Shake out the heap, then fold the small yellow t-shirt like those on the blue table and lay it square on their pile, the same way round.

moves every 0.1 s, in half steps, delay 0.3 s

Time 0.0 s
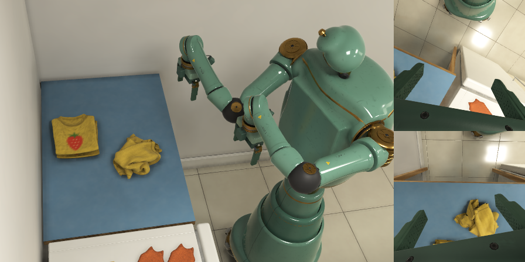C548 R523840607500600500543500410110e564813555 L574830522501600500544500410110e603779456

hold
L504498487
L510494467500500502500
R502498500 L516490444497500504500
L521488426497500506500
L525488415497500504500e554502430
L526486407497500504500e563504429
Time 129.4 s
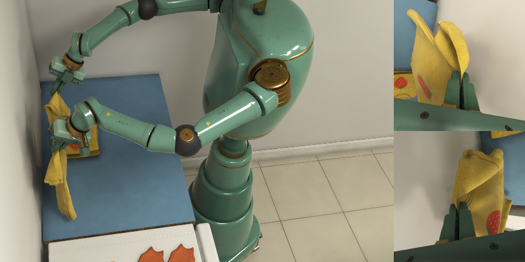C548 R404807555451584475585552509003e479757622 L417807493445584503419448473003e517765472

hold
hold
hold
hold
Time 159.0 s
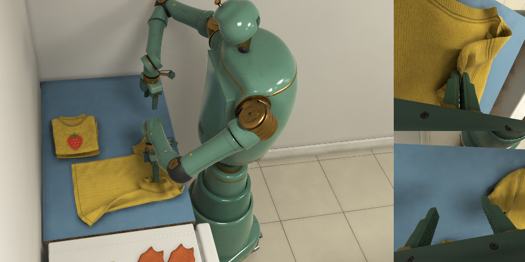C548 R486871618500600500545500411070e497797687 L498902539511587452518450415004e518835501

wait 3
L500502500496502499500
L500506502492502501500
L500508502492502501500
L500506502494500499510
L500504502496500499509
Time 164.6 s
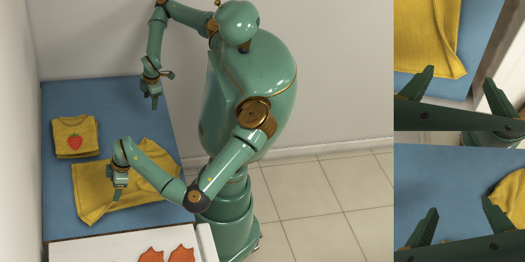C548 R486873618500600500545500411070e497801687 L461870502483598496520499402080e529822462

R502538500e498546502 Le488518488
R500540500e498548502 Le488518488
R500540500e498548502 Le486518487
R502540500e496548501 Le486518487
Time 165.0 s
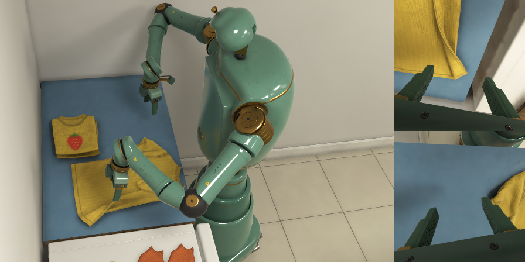C548 R486880618500600500545500411070e497809687 L461869502482598496520499402080e527826460

R502540500e495548503 L500498500502500500500e486518487
R500536500e495546503 L500500500e486518489
R500532500e498542502 Le485514491
R500526500e498534502 Le487510494
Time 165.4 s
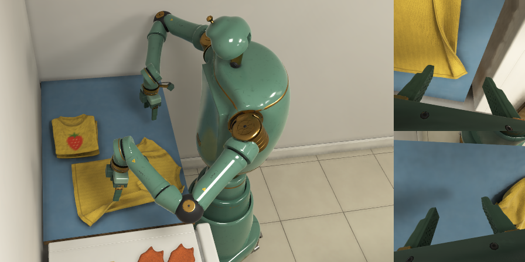C548 R486889618500600500545500411070e496820688 L461869502482598496520500402080e524829457

R502520500e500528502 L500500500e490508496
R502514500e500520500 Le494506499
Re502512500
hold
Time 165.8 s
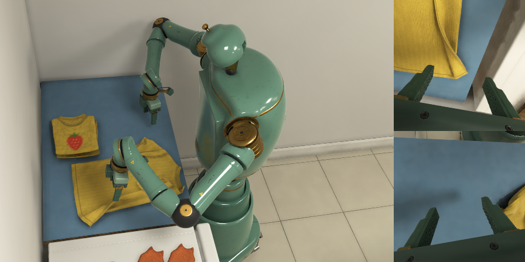C548 R486895618500600500545500411070e496827688 L461869502482598496520500402080e522832455

hold
L491510492500486500492
L478520486500474500484
L467528480500468498500
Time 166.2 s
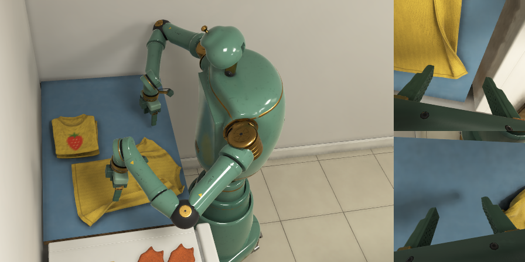C548 R486896618500600500545500411070e496829688 L461869502482598497520500402080e522832455

L460534475500468500492
L456538470500468500500
L456540472500468500492
L458542473500468502500
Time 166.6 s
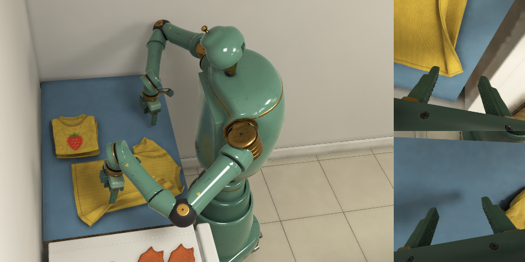C548 R486896618500600500545500411070e496829688 L454875498484599493540500408056e519834458

L462544475500470502492
L469544481500470502500
L478544486500470502500
L487546494500480502500
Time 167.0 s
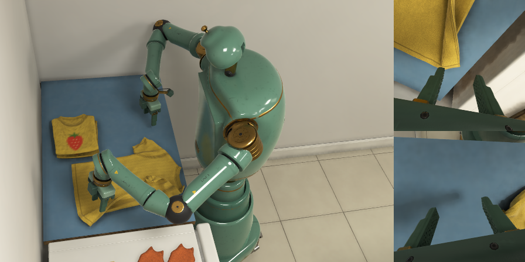C548 R486896618500600500545500411070e496829688 L445884493487599490560500420040e516837463

L492546497
L494548499
L496548499500502500497
L498542500
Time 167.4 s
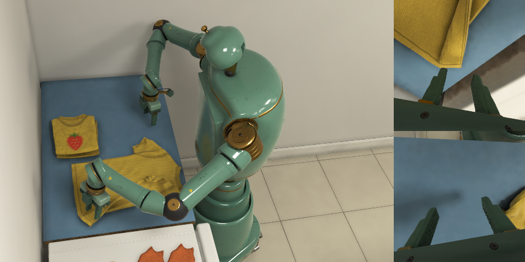C548 R486896618500600500545500411070e496829688 L442894491489599488571500430040e514841467

L500532500
L500516500
hold
hold
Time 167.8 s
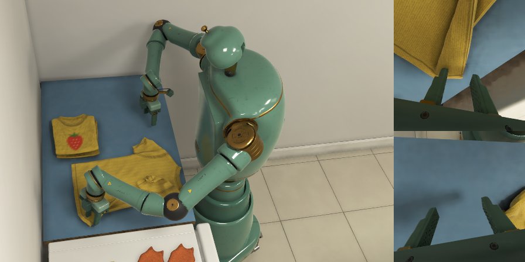C548 R486896618500600500545500411070e496829688 L441903491489599488571500429037e515845470

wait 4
L500502500
L500506500
L502508500
L502508500
L502508500
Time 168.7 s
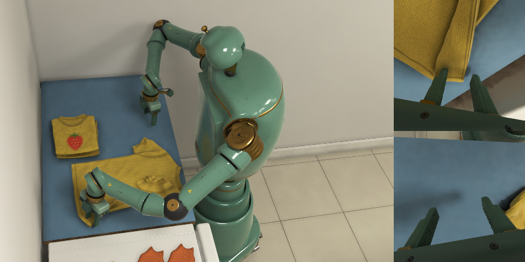C548 R486896618500600500545500411070e496829688 L441904491488599488571500429037e515845470

L500510500
L500510500
L500510500
L500510500
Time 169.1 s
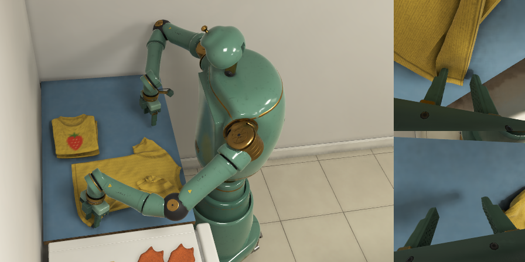C548 R486896618500600500545500411070e496829688 L441906491488599488571500429037e515846471

L500500500
hold
L500500498
hold
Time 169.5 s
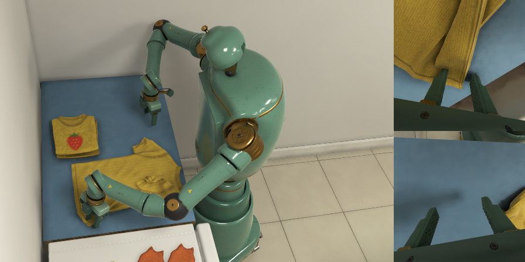C548 R486896618500600500545500411070e496829688 L441907491488599489571501429036e515846471

hold
hold
L502500500498500500494
hold
hold
